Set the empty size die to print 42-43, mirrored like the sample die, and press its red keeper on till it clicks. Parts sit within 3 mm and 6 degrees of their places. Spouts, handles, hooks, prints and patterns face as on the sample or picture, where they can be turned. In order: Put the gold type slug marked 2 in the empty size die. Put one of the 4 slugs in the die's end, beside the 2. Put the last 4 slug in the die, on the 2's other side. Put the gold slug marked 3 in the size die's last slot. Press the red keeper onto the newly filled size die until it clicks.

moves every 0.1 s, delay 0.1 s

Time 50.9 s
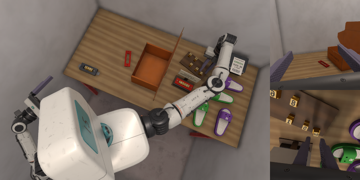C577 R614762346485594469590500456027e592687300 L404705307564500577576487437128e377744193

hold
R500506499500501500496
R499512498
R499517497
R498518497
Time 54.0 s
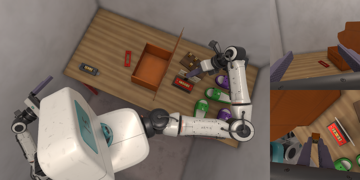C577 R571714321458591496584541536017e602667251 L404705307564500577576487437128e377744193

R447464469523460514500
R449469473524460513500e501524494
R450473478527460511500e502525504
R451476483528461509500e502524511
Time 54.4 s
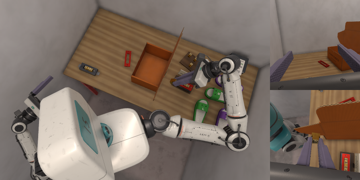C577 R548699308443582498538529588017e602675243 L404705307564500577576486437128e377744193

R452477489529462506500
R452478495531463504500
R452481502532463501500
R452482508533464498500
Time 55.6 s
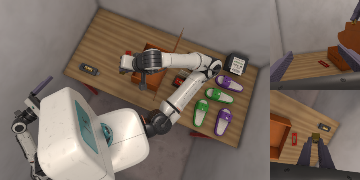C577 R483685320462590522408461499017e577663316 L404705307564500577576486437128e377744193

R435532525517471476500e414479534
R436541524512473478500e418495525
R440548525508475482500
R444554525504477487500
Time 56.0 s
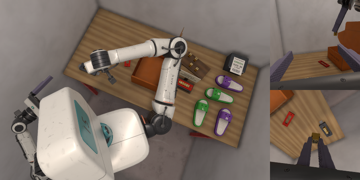C577 R454700331484594531412500453017e539653331 L404705307564500577576487437128e377744193

R447558526501479492500
R450561528500479496500
R453563530498480500500
R455565531497481502500
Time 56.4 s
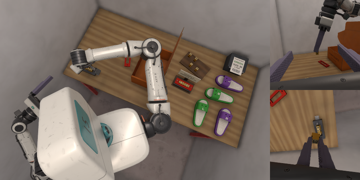C577 R431725342485595527433510427017e517664335 L404705307564500577576486437128e377744193

R459565530497482505500
R463563529498483507500
R471556525498486506500
R480546519499491505500
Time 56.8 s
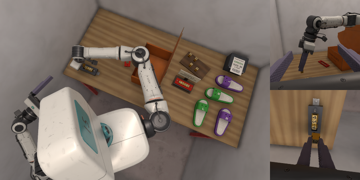C577 R413752354473595517455503411017e506682334 L404705307564500577576487437128e377744193

R490536512500495504500
R498528506
R502518503
hold
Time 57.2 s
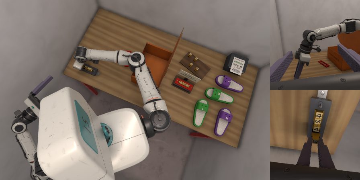C577 R408767358468594514462501408017e502692332 L404705307564500577576487437128e377744193

R501501501
hold
hold
R502501500
R503503500
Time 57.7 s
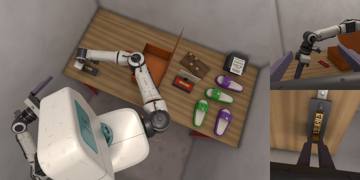C577 R409767358468594514461501408017e502693332 L404705307564500577576487437128e377744193

R503505499499501500500
R501504499
R501503500
R500504500
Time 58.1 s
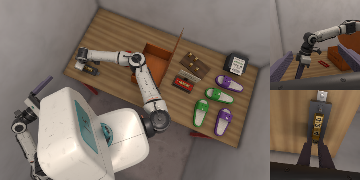C577 R409769358468594514460500408017e503694332 L404705307564500577576487437128e377744193

R500506500
R500506500
R500505500
R500505500
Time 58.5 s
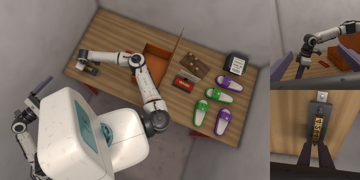C577 R410772358468594514460500408017e503695332 L404705307564500577576487437128e377744193

R500504500
hold
hold
R500501500500500500510
R500501500500500500507
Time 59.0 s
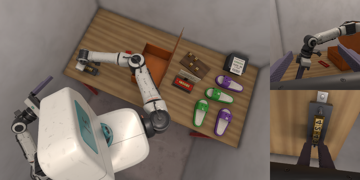C577 R409773358468594514460500408017e503696331 L404705307564500577576487437128e377744193

hold
hold
R500496500
R500487500
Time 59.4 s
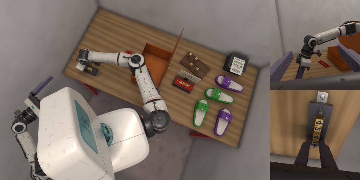C577 R410773358468594514460500408024e503696331 L404705307564500577576486437128e377744193

R503476501499504500500
R509465502496512499500
R516461505496519499500
R524466509501523500500
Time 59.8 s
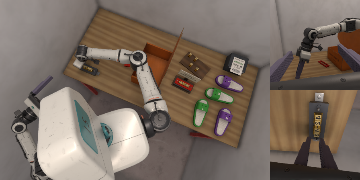C577 R412761359471594514449497414024e505691333 L404705307564500577576487437128e377744193

R533475513503527500521
R541483515501532501500
R544491513493532500540
R541497509482528498540
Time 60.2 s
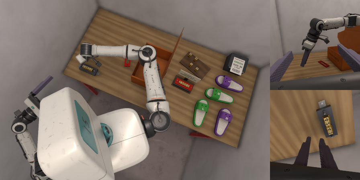C577 R428751364479594527418498443024e515683336 L404705307564500577576487437128e377744193

R536500505474523497540
R532501501470520495521
R530500500470518493500
R530501501473516492500
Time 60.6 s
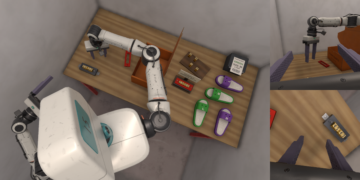C577 R444750366489599493403488479065e519684336 L404705307564500577576487437128e377744193

R533502503477515492500
R541505507483514492500
R550510512489512492500
R555518516495507495500
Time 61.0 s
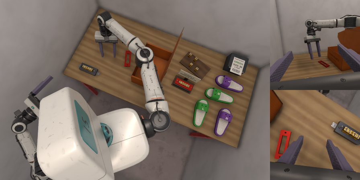C577 R460752368496593464400497503066e511686335 L404705307564500577576486437128e377744193

R554525517
R547528515500500499500
R538528512
R524523508
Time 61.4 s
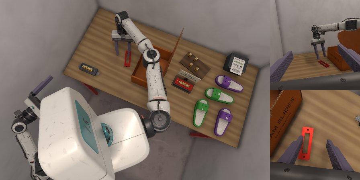C577 R482763375497592461400500507066e520690336 L404705307564500577576487437128e377744193

R513517504
R505508502
R501503501
hold
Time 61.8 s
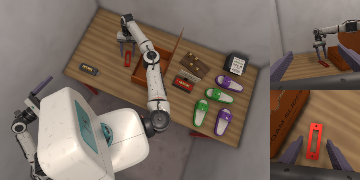C577 R487769376497592461400500507066e520693335 L404705307564500577576487437128e377744193

hold
R500505499500500500486
R500512497
R500517496
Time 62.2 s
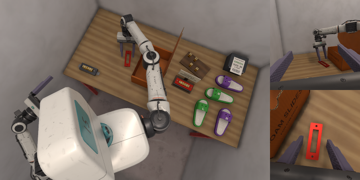C577 R487770376497592461400500507066e520694335 L404705307564500577576487437128e377744193

R500518496
R500516497
R500512498
R500507498
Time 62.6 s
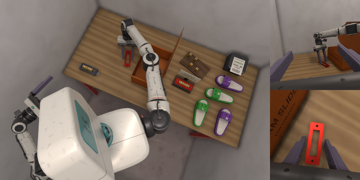C577 R487777375497592461400500507052e520698334 L404705307564500577576487437128e377744193

R500504499
hold
hold
R499500500500500500460
R499500500500500500460
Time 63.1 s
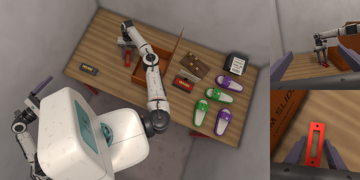C577 R487779374497592461400500507052e520699334 L404705307564500577576487437128e377744193

R500500500500500500460
R500500500500500500460
R500500500500500500490
R500500500500500500490
R500500500500500500490
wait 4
R500491502
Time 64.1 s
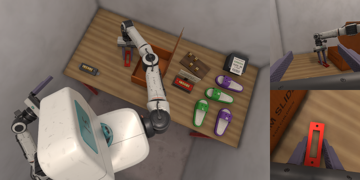C577 R487779374497592461400500507041e520699334 L404705307564500577576487437128e377744193

R498481504501501499500
R488472505503505496500
R476467505504511492500
R462466505507518489500
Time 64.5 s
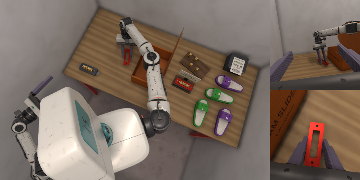C577 R485772376498593463401503511041e520695335 L404705307564500577576487437128e377744193

R451468503511523489500
R446471500515526493500
R445475498518529498500
R446479494517531503500
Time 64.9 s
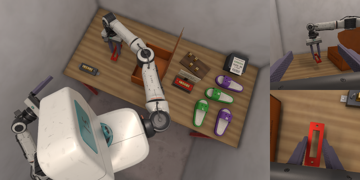C577 R465758377503598479411512543041e513686335 L404705307564500577576486437128e377744193

R448483490515531508500
R450488487511532511500
R454492485507533513500
R459497483502534514500
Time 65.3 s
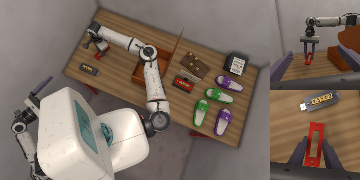C577 R442750373490599503440492580041e515682336 L404705307564500577576487437128e377744193

R464502481499534514500
R469506479496534514500
R473509478494533513500
R478513479492532512500
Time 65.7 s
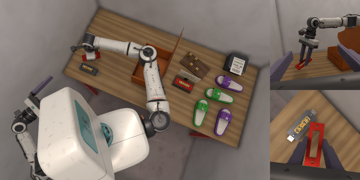C577 R425751364474596513490484598041e515685336 L404705307564500577576487437128e377744193

R481516480491529511500
R487521485493522508500
R492525490495514505500
R496524495498507503500
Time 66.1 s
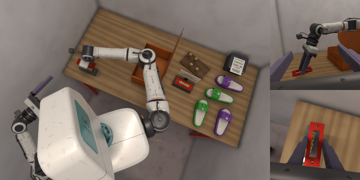C577 R417758356466593515533497594041e515691335 L404705307564500577576487437128e377744193

R499519499
R501511500
hold
hold
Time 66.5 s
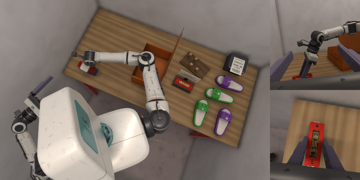C577 R416766355464592516539500592041e515696334 L404705307564500577576487437128e377744193

hold
R500501500
R500503501
R500505500
R500505500
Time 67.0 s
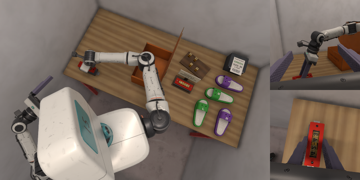C577 R416767355464592516539500592041e515697334 L404705307564500577576487437128e377744193

R500505500
R500505500
R500506500
R500505500
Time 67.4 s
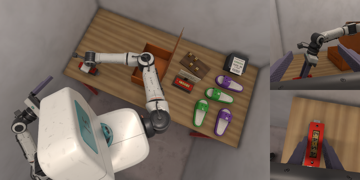C577 R416769355464592515539500592041e514698334 L404705307564500577576487437128e377744193

R500505500
R500506500
R500506500
R500505500
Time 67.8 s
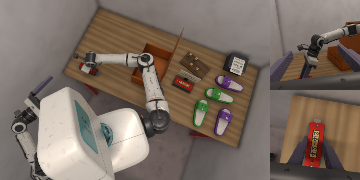C577 R416772355464592516539500592041e514699333 L404705307564500577576487437128e377744193

R501506500
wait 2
R501508500
R500510501
R501513501
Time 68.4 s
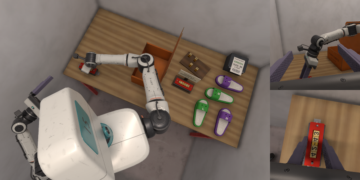C577 R416772355464592515539500592041e514699333 L404705307564500577576487437128e377744193

R501515501
R501517500
R501519500
hold
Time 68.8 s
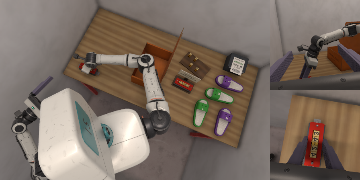C577 R416772355463592516539500592041e514700333 L405704306564500577576487437128e377744193

R500519501
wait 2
R500513501
R500507501
R500502501e498496501
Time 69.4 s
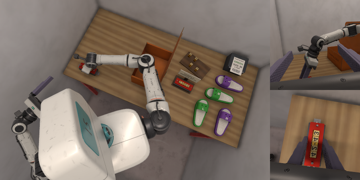C577 R416773355463592516539500592041e514700333 L405705306564500577576487437128e377744193

R500499501
R500498501
hold
hold
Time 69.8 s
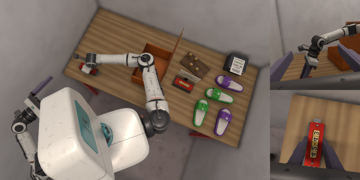C577 R416773355464592516539500592041e514699334 L404705307564500577576486437128e377744193

R500500500500500500500
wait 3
R500500500500500500510
R500500500500500500509
hold
hold
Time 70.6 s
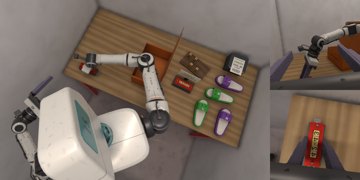C577 R416773355463592516539500592043e514699334 L404705307564500577576487437128e377744193

hold
hold
R501497500
R501490500500500499500
R499479499
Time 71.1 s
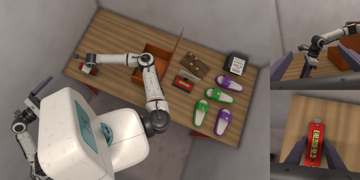C577 R416772355464592516539500592050e515699334 L404705307564500577576487437128e377744193

R497467496
R495460489
R491460478
R487466469
